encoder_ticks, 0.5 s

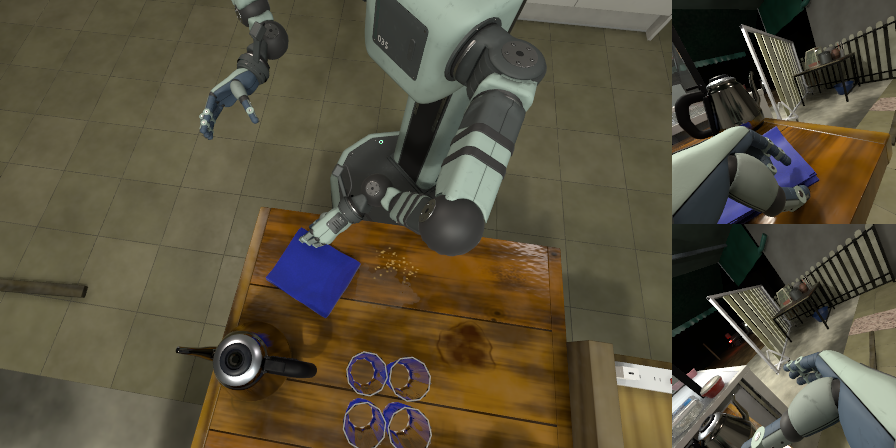R joints 137 13 8 137 -56 59 20, 495 -43 987, 45 89 -10, 87 -46 -15, 81, tips 13 -10 103, 18 89 104, 3 90 105, -11 90 102. L joints 96 31 17 126 -59 68 -59, 467 136 740, 41 -41 -82, -89 -36 -27, 18, tips 13 -18 104, 13 -60 105, 5 -37 63, -8 -34 56. Torso joints 621. Camera 572 418 1548, -20 -30 -93, -81 59 -2
3610,2200,2133,3608,1415,2721,2280,81,13,-10,103,18,89,104,3,90,105,-11,90,102,3142,2404,2245,3486,1374,2825,1376,18,13,-18,104,13,-60,105,5,-37,63,-8,-34,56,621

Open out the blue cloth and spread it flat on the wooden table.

3610,2199,2133,3606,1418,2720,2285,81,13,-10,103,18,89,104,3,90,105,-11,90,102,3125,2395,2243,3469,1363,2823,1376,18,12,-17,104,13,-60,106,5,-37,62,-8,-35,56,620
